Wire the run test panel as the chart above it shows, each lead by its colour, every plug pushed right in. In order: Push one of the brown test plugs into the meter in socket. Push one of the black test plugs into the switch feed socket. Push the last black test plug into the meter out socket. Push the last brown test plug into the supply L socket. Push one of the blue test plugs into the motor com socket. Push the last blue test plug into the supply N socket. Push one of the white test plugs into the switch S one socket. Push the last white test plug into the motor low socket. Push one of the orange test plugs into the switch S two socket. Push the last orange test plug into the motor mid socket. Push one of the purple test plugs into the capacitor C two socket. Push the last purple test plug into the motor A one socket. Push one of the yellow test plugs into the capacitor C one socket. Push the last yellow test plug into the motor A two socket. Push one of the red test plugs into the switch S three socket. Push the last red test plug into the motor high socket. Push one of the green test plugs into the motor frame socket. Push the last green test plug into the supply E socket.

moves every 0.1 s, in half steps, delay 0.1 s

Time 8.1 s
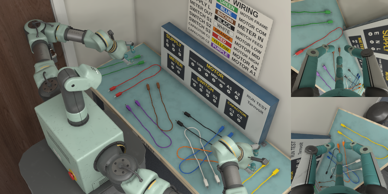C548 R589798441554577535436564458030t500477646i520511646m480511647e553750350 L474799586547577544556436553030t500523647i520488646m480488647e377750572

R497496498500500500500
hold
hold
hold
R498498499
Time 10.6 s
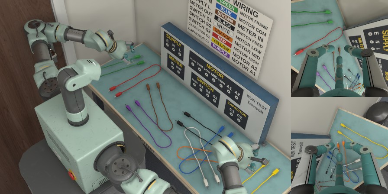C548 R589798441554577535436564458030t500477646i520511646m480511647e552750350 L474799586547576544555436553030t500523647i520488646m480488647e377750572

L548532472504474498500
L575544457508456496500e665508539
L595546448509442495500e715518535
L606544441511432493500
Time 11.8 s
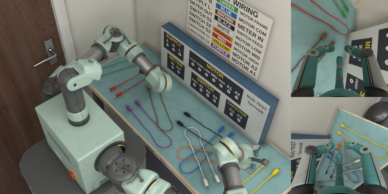C548 R589798440554577535436564458030t500477646i520511646m480511647e552749350 L508827570491565576494424565030t500523647i520488646m480488647e463759561

L500544503501492498500
hold
hold
hold
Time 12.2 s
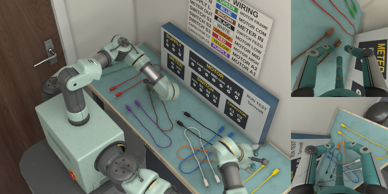C548 R589798441554577535436564458030t500477646i520511646m480511647e552749350 L509835570486564576489423563030t500523647i520488646m480488647e464763559

hold
hold
hold
hold
hold
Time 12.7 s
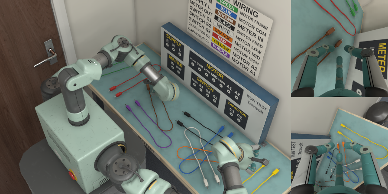C548 R589798441554577535436564458030t500477646i520511646m480511647e552749350 L509835570487564576490423563030t500523647i520488646m480488647e464763559

L496496502
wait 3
L492504519
L489512537
L486524553
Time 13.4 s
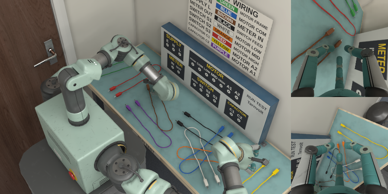C548 R589798440554577535436564458030t500477646i520511646m480511647e552749350 L508836573487564576489423563030t500523647i520488646m480488647e463764560

L485534554
L488538544
L491538531501500498500
L495528516
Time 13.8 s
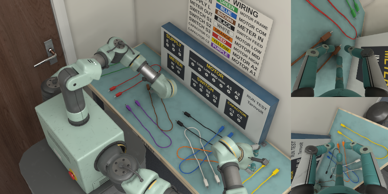C548 R589798441554577535436564458030t500477646i520511646m480511647e552749350 L507842580487564575489423563030t500523647i520488646m480488647e459769562

L497516508t500495499i497502500m503502500
Lt500494499i491505500m509505500
L497504500t500494500m504502501
L497504500t500496500i496501500m505502500
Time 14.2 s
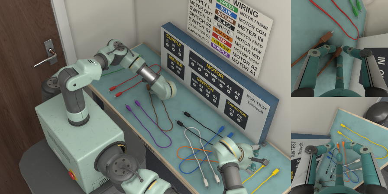C548 R589798440554577535436564458030t500477646i520511646m480511647e552749350 L507844581487564576489423563018t500518646i514492646m485492647e459771562

Lt500496500i497501500m503501500
L496502499t500497499i496502498m505502498
Lt500490495i486507492m515507492
Lt500482489i475513483m525513482
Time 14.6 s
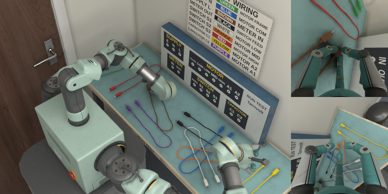C548 R589798441554577535436564458030t500477646i520511646m480511647e552749350 L507844581487564576489423563010t500513645i512495645m487495646e459772561

Lt500475483i466518471m534517470
Lt500480486i465516470m535516469
Lt500483488i466515470
Lm535514470
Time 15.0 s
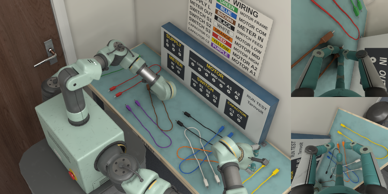C548 R589798441554577535436564458030t500477646i520511646m480511647e552749350 L507845581487564576489423563003t500506641i511498644m489498644e458772561

hold
Li465514470
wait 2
L497474500496510499500
L494452501491522498500
L493436502486542499500t500484489i465514469m536513469
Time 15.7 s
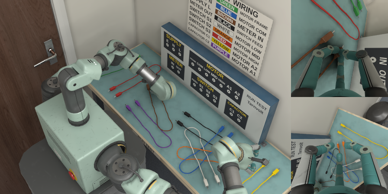C548 R589798441554577535436564458030t500477646i520511646m480511647e552749350 L507843581488565576491424564003t500506641i511498644m489498644e457770563

L490432503482560501500
L486436504483574502500
L485440509489582501500
L489448514498584499500
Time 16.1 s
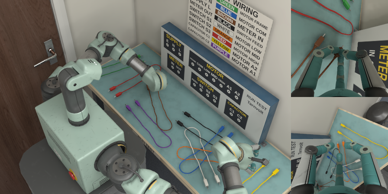C548 R589798441554577535436564458030t500477646i520511646m480511647e552749350 L506834581511571569512430570003t500506641i511498644m489498644e440763572

L495458522509584495500t500485490i464513469
L508478529519582489500
L520496536524580483500
L532510540522566482500
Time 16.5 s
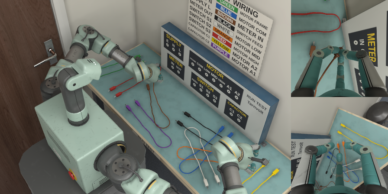C548 R589798441554577535436564458030t500477646i520511646m480511647e552749350 L507828585542568560539426556003t500505641i511498644m489498644e421762577

L538514543518550484500i464513468m537513468
L531510532511532489500
L519506521
L508502509502508497500t500486491i463513467
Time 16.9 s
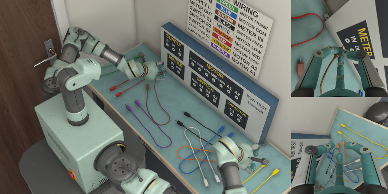C548 R589798441554577535436564458030t500477646i520511646m480511647e552749350 L514830590563558552545419537003t500505641i511498644m489498644e415765577

hold
hold
hold
Lt500487492m538512467
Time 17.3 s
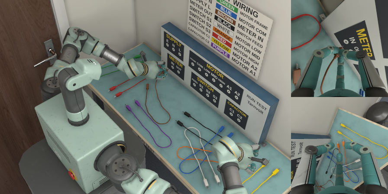C548 R589798441554577535436564458030t500477646i520511646m480511647e552749350 L514830591564557551545418536003t500505641i511498644m489498644e415765577

hold
hold
hold
L500496497t500488492i462513466m538513466
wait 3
L498498499
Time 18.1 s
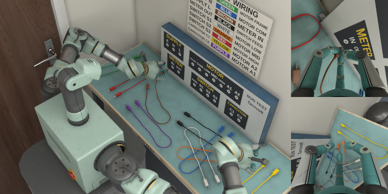C548 R589798441554577535436564458030t500477646i520511646m480511647e552749350 L515830591564557551545418536003t500506641i511497644m489498644e415765577

hold
Lt500489493i462513464m539512465
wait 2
L506498505
L513500513501502498500t500489494i462513465
L518500516t500490494
L518498516
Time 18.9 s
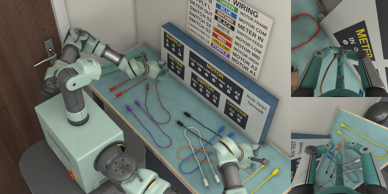C548 R589798441554577535436564458030t500477646i520511646m480511647e552749350 L516830592565557551545418535003t500506642i511498644m489498644e416765577

L516498512i461513464
L514496511
L514496511
L514496511t500490494
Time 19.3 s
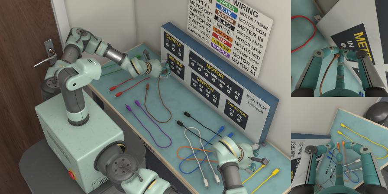C548 R589798441554577535436564458030t500477646i520511646m480511647e552749350 L519830595565557551545418535003t500506642i511497644m489498644e419765577

L516498512i462512465
L518498516t500491495i462512466m539511466
L519498518
L518496516m538511467
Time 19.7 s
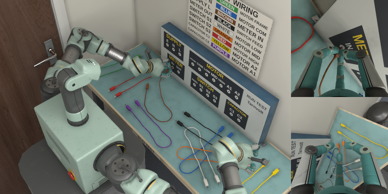C548 R589798440554576535436564458030t500477646i520511646m480511647e552749350 L521830596565557550545418535003t500505641i511497644m489497644e420765576

L516498515
Lt500492496
Lt500483487i467516470m534516470
Li467516471
hold
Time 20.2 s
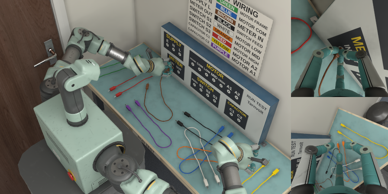C548 R589798441554576535436564458030t500477646i520511646m480511647e553749350 L522830597565557550545418535002t500504640i511497644m489497644e421765576

Lt500484488
R498498506501498498500 Lt500488492i473513480m527513480
R484498530509488489500 L503498502t500496498i490505495m510505495
R468498559517476478500 L497498498t500501500i500499500m500499500
R453498585527462466500 L492498494t500502500i501499500m499499500
R443498598537454460500 L485496490t500504500i502499500m498498500
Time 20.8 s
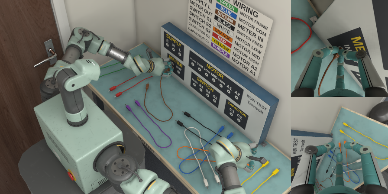C548 R586798446556571543444570457030t500477646i520511646m480511647e553751351 L522830597565557551545418535005t500505641i513496645m487497645e421765576

R438496601543446458500 L466480476t500504501i502498500m497498500
R433494600547442460500 L441458461499498502500t500512504i506494501m494494501
R433494598547438466500 L412428453494496508500t500512504i506493501m494494501
R433496598548434472500 L386410453489494514500t500510504m496495501
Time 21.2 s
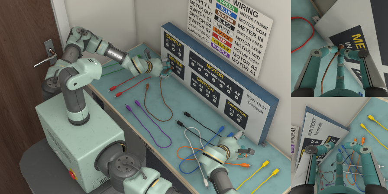C548 R578797463553546571472589463030t500477646i520511647m480511647e554758352 L517827593564557551545418535017t500514643i517493645m483493645e414762577

R435502602545428479500 L368404464484492520500t500506502i502497501m498497501e394416502
R436508607537424486500 L357402474480490525500
R435516612525420491500 L353404483477490525500t500502501
R436524613511418496500 L355406487479490524500m500499500
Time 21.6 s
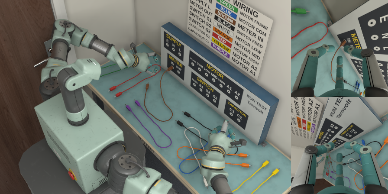C548 R567796480525522594494598479030t500477646i520511647m480511647e556767358 L496812588556567549551426544029t500522646i520489646m480489646e396750577

R441530614496418499500 L369418488484492518500
R443534613481420498500e548518635 L392430486
R447540611469424494500e551490661 L427454488495498506500
R453552608460428489500e546470677
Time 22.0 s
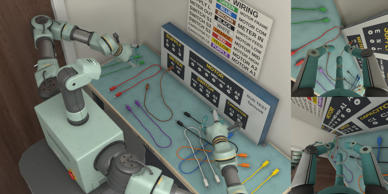C548 R557801499482523596505597478030t500477646i520511647m480511647e563772377 L476800586548575545555434552029t500523647i520489647m480488646e378746572

R461564601454432481500
R468578595453434476500
R476598588452438470500
R484612579458446469500 L497496498
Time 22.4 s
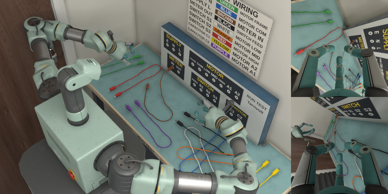C548 R550813515453547575526588461030t500477646i520511647m480511647e567766407 L474799585547576544556435552029t500523647i520489647m480488646e377746571

R492612562469462475500
R498600544481478485500
R501570524
R503542510
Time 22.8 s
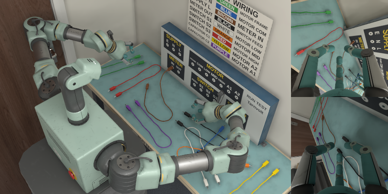C548 R548831524446564555545577455030t500477646i520511647m480511647e563770428 L473799586547576544556436552029t500523647i520489647m480488646e376746571

hold
hold
hold
hold
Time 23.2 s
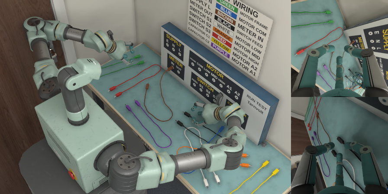C548 R549835525446564554545577454030t500477646i520511647m480511647e562772429 L473798585547576544556435552029t500523647i520489647m480488646e376746571

R486504512500496500500
R475512526500492500500
R463524537500490500500
R463532540500490500500
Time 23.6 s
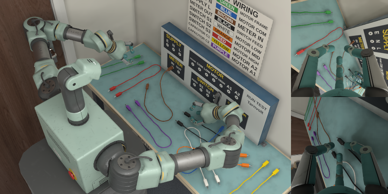C548 R546837529444564552547576456030t500477646i520511647m480511647e560774434 L473799585547576544556436552029t500523647i520489647m480488646e376746571

R470538532500492500500
R479538519
R488528508
Rt500504500i497498500m504498500 L501496496500500500500
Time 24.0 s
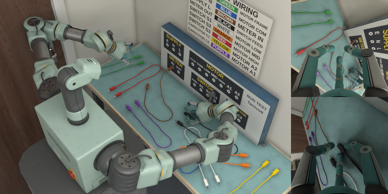C548 R542843533442565550548576457030t500477646i520511647m480511647e556778441 L473799586547576544556436552029t500523647i520489647m480488646e376746571

R497506498t500510500i491495500m504497500
Ri496499500m504498500
R497502498t500505500i495499500m505499500
R498502499t500502500i497499500m504499500
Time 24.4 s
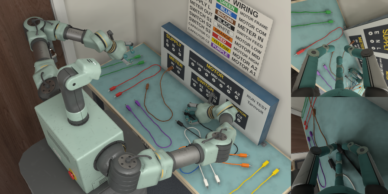C548 R542844533442564550548576457015t500486646i514507646m484507646e555779441 L473799585547577544556436552029t500523647i520489647m480488646e377746571

Ri499501500m501501500
Rt500507497i492497496m508497496
Rt500516492i481491488m519491488
Rt500524484i470484476m530485476
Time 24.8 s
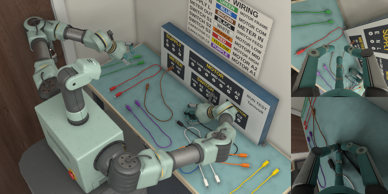C548 R542845533442565550548576457007t500492644i512505645m487505645e555779441 L473799586547577544556436552029t500523647i520489647m480488646e377746571

R498496496t500524483i466483470m534483470
Rt500521484
Rt500520485
Rm533485472
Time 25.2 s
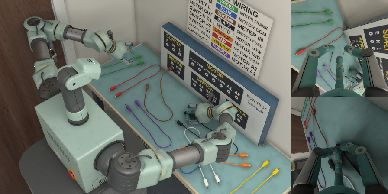C548 R542844533442564550548577457003t500495642i511503644m488503644e555779441 L473799586547577544556436552029t500523647i520489647m480488646e377746571

Rt500519486
Rt500519487m534485471
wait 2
R498476496503504502500i466485470m534486471
R497456498506512505500e518478474
